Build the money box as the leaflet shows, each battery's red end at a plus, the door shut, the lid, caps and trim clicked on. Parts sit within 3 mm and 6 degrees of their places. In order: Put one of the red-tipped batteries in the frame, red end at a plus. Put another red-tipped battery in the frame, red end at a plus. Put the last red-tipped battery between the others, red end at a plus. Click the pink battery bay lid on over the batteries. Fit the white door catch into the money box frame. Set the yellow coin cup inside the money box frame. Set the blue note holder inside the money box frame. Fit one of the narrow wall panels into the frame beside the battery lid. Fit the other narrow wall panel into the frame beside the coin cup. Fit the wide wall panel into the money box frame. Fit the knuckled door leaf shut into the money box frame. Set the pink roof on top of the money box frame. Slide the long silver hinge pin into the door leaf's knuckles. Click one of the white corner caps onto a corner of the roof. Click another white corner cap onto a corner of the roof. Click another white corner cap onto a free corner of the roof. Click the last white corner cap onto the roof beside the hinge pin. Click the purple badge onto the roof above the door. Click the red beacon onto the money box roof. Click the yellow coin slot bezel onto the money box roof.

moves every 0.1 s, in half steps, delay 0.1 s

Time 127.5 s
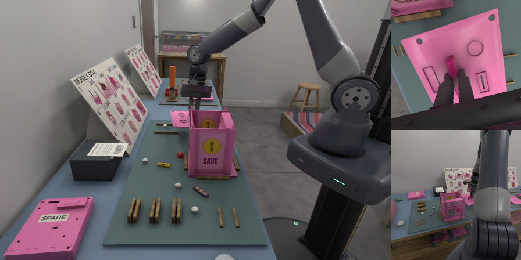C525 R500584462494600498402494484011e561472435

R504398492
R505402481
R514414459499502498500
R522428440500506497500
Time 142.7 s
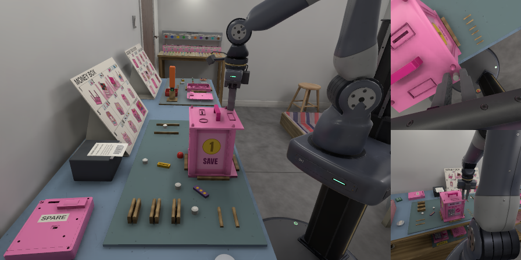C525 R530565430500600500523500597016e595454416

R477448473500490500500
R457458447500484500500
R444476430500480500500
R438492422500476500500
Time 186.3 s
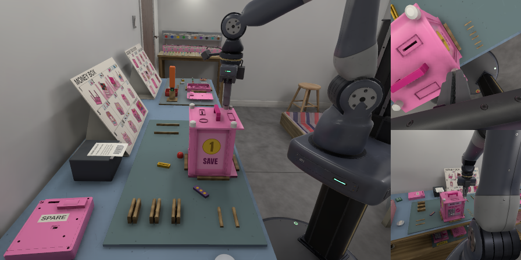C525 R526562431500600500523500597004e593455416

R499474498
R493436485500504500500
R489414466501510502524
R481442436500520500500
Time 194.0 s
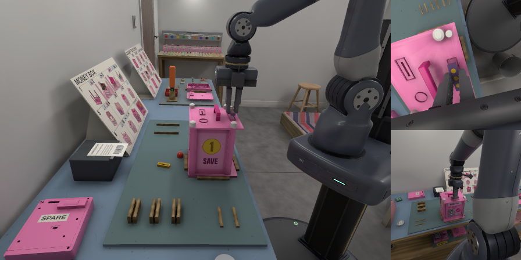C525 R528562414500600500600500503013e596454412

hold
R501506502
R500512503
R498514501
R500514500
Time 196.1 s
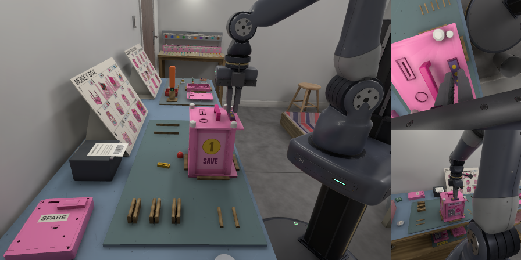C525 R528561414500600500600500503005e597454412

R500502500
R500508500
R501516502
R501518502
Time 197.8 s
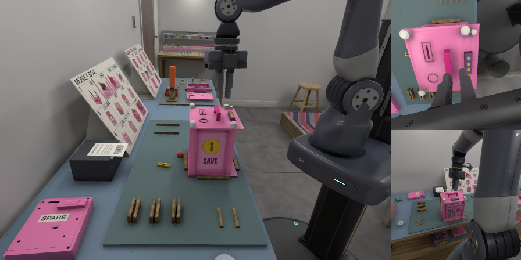C525 R519551415504600491595499531020e594454413

R431506512480434490500
R434508513482434486500
R434508513482434483500
R435508514484434482500
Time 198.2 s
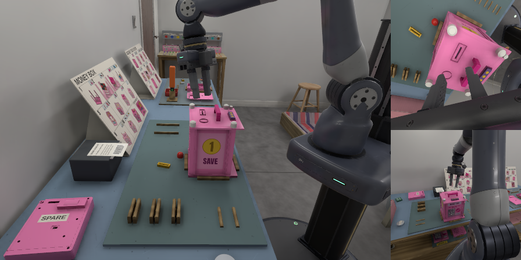C525 R504552417521596482568499573036e572462417

R438510515488436481500
R445524514491444482500
R457544513492456483500
R476566508496474488500
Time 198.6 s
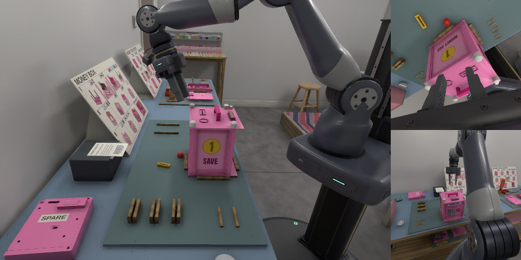C525 R491556421542590487530499595036e550479418

R494580502
R503588500
R504588499
R503588500
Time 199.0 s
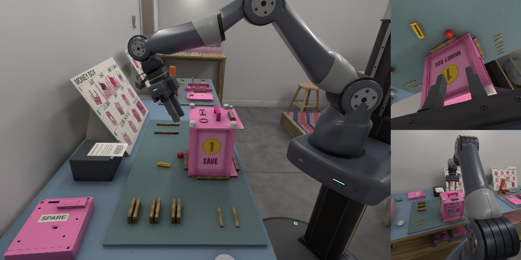C525 R489574421546588490523499597036e540489419

R502582499
R503572500
R501552502
R501530502
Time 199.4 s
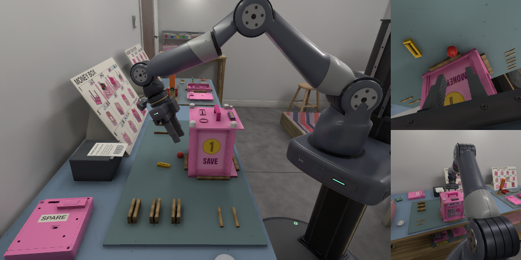C525 R489591421546588490523499597036e535497419

hold
R502498499
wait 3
R503498500
R503496500
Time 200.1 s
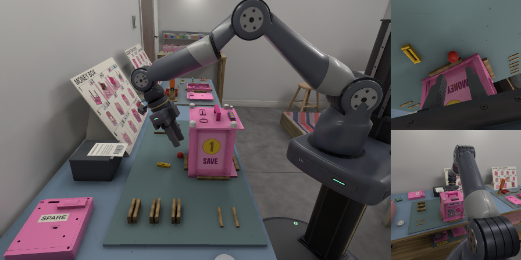C525 R489593421546588490523499597036e534498419

hold
R503498500
hold
hold
R503516500
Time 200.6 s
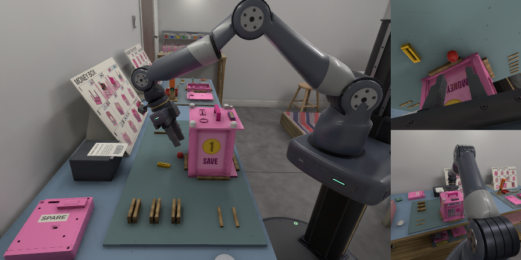C525 R489593421546588490523499597036e534498419

R504534499
R504542499
R503540500
R503534500
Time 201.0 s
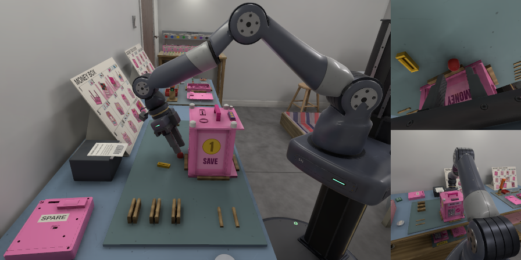C525 R490600421546588490523499597036e533501419

R503530500
R502516499
hold
hold
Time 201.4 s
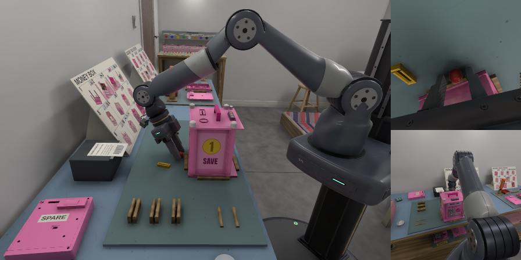C525 R490606421546588490523499597036e531505420

R503498500500500500479
hold
hold
hold
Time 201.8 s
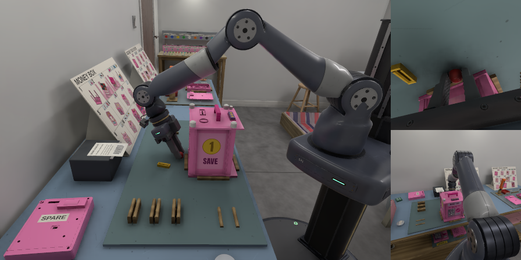C525 R490605421546588490523499597021e531505420

hold
hold
R501500502500500500492
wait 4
R502476499
R502448499
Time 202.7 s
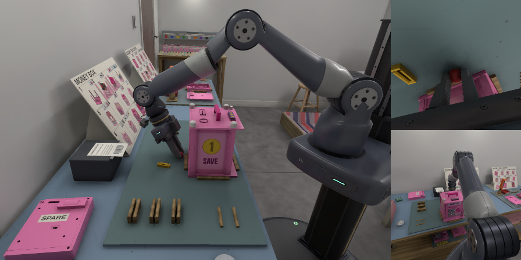C525 R490605421546588490523499597020e531505420

R502424499
R501410502
R501402502
R501398502
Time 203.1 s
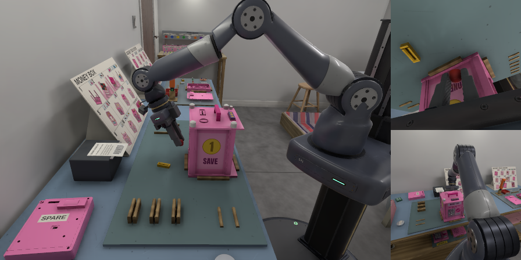C525 R490591421546588490523499597020e535497419

R502400499
R502402499
R500400500
R505408496500500503500
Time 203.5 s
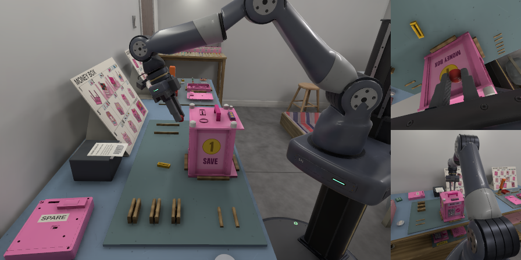C525 R489569421546588490523499597020e541488419

R529444475
R552484453
R562510440
R564518439500500497500
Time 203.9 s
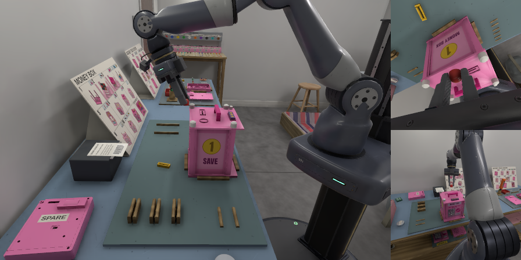C525 R495557416545589490523500597020e549479416

R554516451
R537510466499500498500
R519504483
R506502495
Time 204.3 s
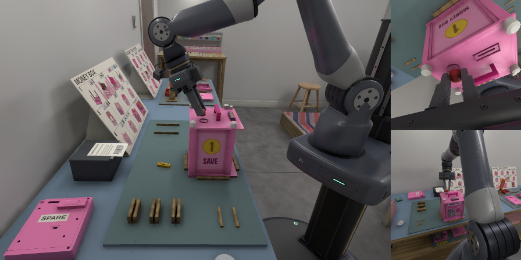C525 R506560405546588490523499597020e556473411

hold
hold
R503502500
R503506500
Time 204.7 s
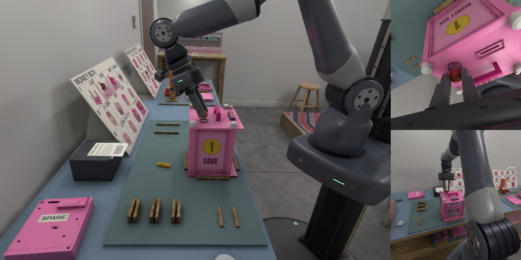C525 R507560404546588490523500597020e556472411

R503512500
R501518502
R501514502
hold
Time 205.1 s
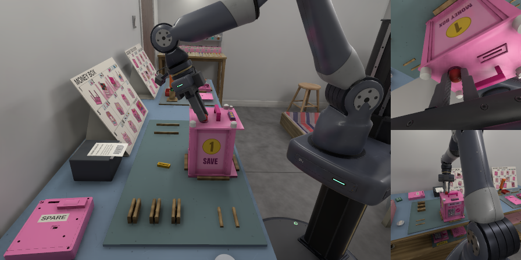C525 R507564404546588490523499597020e555473411

hold
R503500500500500500510
R503500500500500500507
hold
hold
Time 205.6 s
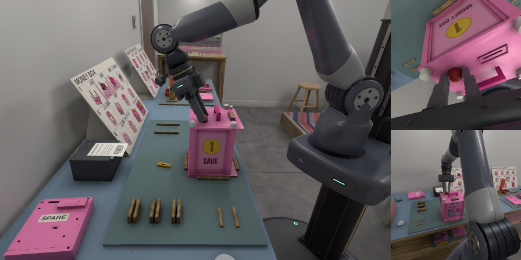C525 R507564404546588490523500597027e555473411

R500496500502500509500
R500492500505500524500
R501486502509500538500
R501480502513500550500
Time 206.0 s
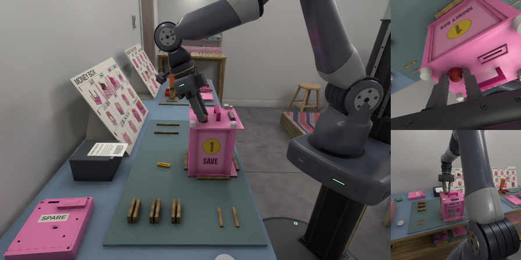C525 R507563404539592491523500597027e559470410

R501480502512500551500
R502484499509500541500
R500488500507500525480
R500494500503500510500
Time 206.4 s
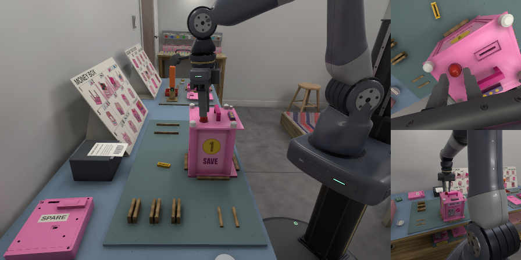C525 R507560404505600499523500597027e577460409

hold
hold
R501500502500500500500
hold
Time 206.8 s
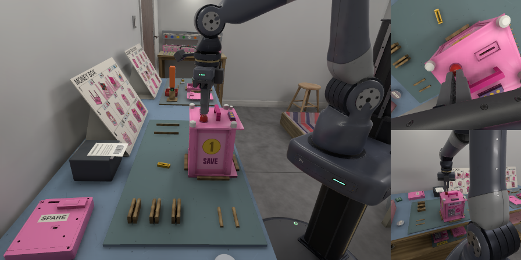C525 R507559404500600500523499597005e580459409

R500504500
R500512500
R500518500
R501518502
R503522500
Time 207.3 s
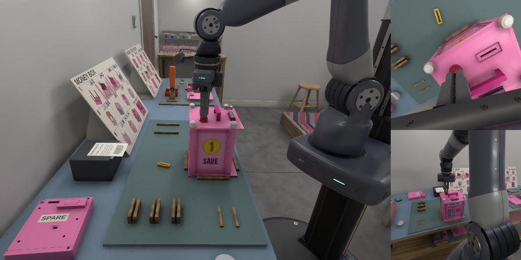C525 R507561404500600500523499597005e579459409

R501528502
R501532502
hold
hold
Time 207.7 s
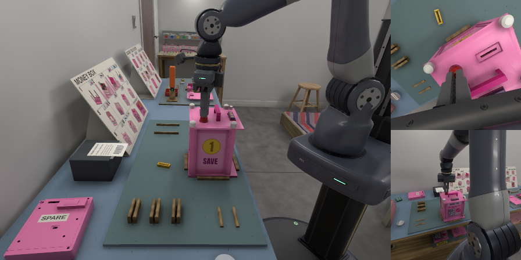C525 R507561404499600500523500597005e579459409

R501504502
R496480501500500497523
R468468502500502493500
R441470502497502487500
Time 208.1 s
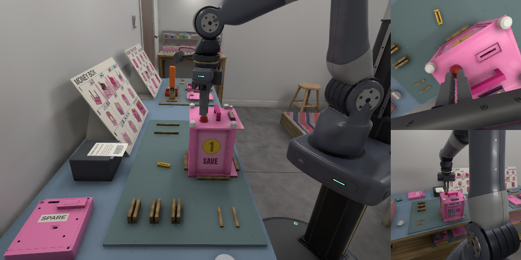C525 R506558404501600500523499597012e579459409

R422504504495502481500
R417536503494502479500
R426560502495502484500
R441572502496500488500
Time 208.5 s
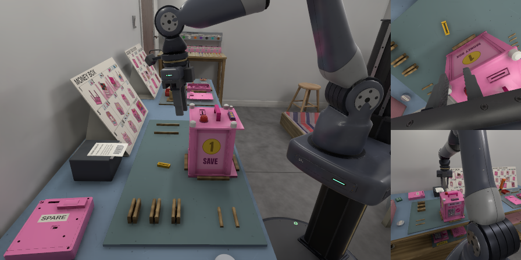C525 R489562405515599497525499597028e561469409

R464580502497500492500
R481586502
R493586500
R500580500500500500500
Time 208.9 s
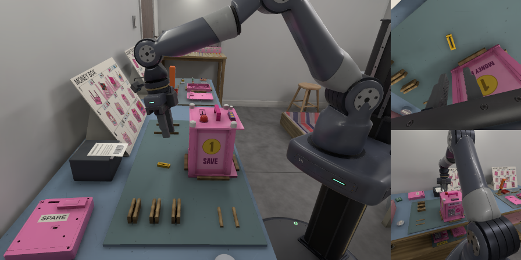C525 R481580405520598495525500597028e545483409

R503570500
R503552500
R503528500
hold
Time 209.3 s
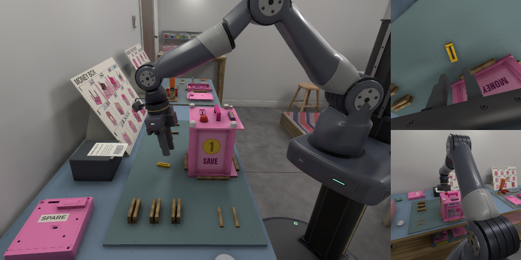C525 R481594405521598495525499597028e540489409

hold
hold
R494514502
R486532505
R484542505
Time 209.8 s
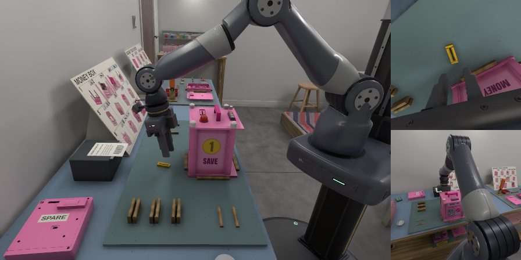C525 R481595405520598495525500597028e539491409

R485540504
R492536503
R498530501
R503518500
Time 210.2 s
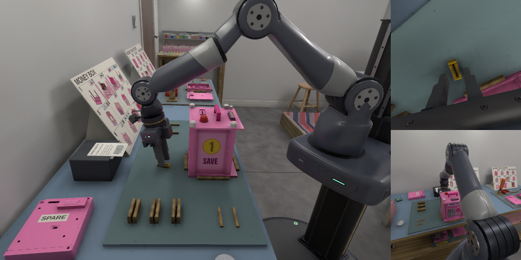C525 R478604406521598495525500597028e534497410

hold
hold
R501498502500502500481
hold
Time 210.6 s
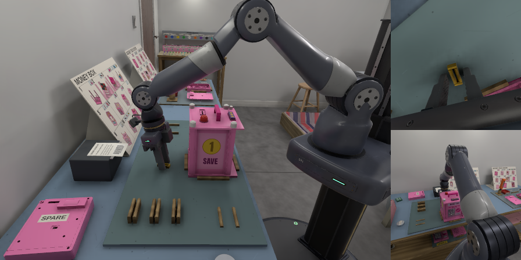C525 R478606406521598495525500597028e534499410

hold
R502498499
hold
hold
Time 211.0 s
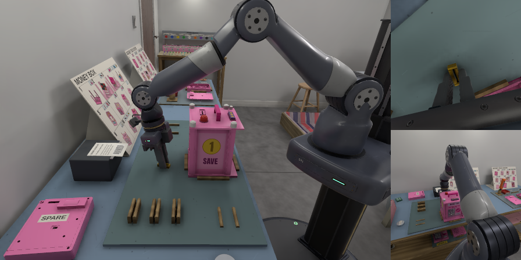C525 R478606406521598495526499597013e534499410

R501498502501500502494
hold
hold
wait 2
R503472500
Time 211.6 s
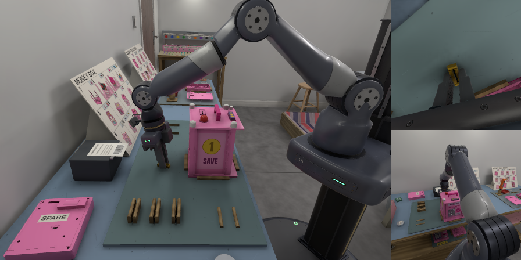C525 R478606406520598496526499597013e534499410

R503440500
R503412500
R504398502499502498500
R511392504499512498500
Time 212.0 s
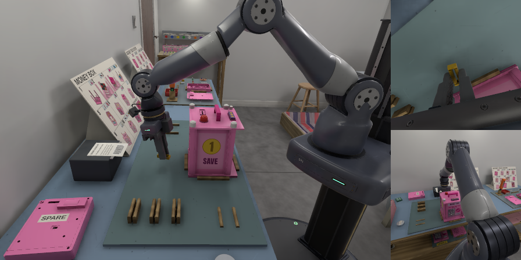C525 R478595406520598496526499597013e538492410

R522392509500526500500
R537400515500542500500
R546408520500556500500
R551420524500564500500
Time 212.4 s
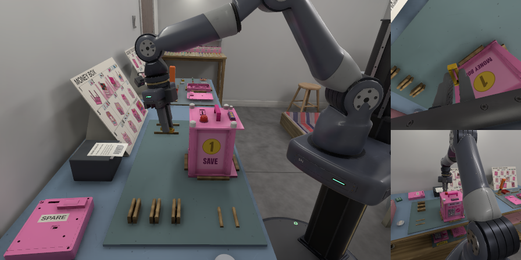C525 R482572408518598492544499590013e548480412

R553432527500566500500
R555438526499566498500
R555438526499570498500
R554446524500568500500
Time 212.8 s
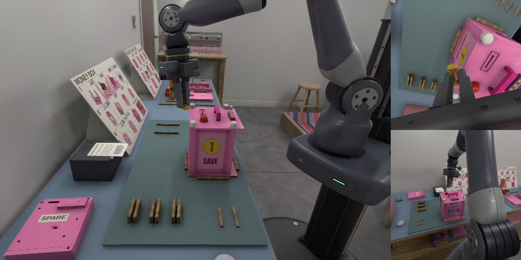C525 R493557413512598484581500558013e564467416

R552462525502566499500
R545506523502556499500
R533548517500542500500
R517560509500524500500
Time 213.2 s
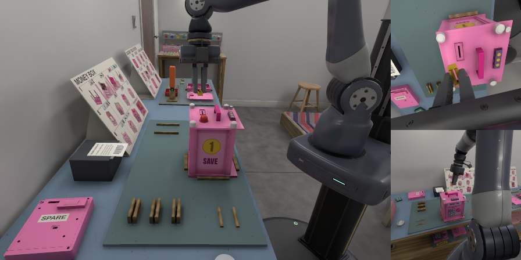C525 R504550419503598480599500514013e579459417

R505550504
R501530502
R502510499500500500500
R500500500
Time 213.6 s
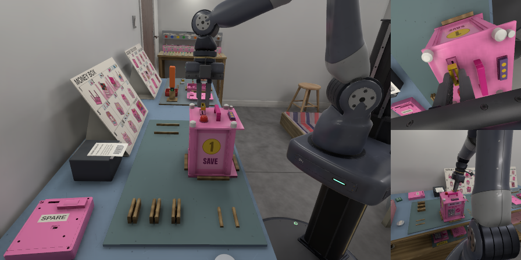C525 R507561420501598480600500503013e577460418

hold
hold
hold
R502506499
R502512499
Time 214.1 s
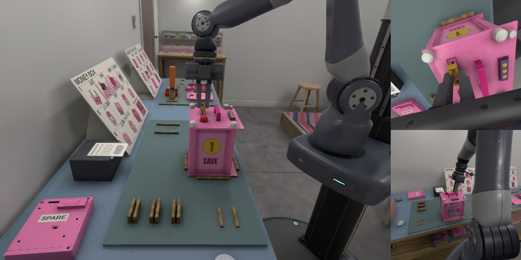C525 R507561420501598480600500503013e577460418

R502514499
R501514502
hold
hold
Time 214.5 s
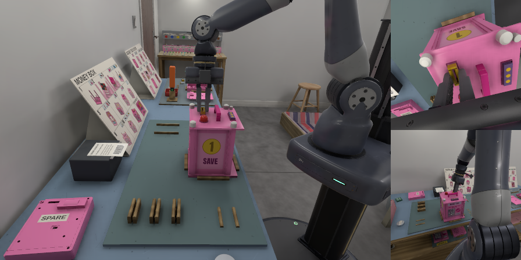C525 R507564420501598480600500503013e576461418

R502502499
hold
R502502499500500500510
R502502499499500498507
hold
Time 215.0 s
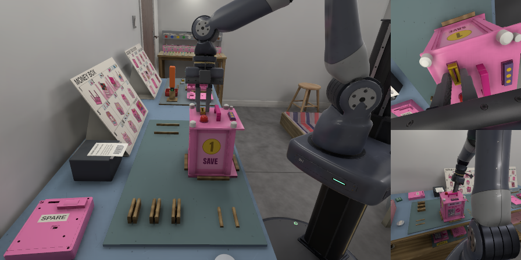C525 R507564420500598480600500503020e576461418

R501500502500500500500
R501494502508500501500
R501488504518500501500
R501484504526500501500
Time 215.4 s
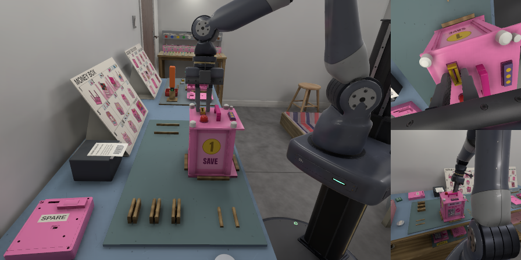C525 R507564420501599484600500503020e576461418

R501484504527500502500
R500488503518500501500
R501494502510500500500
hold
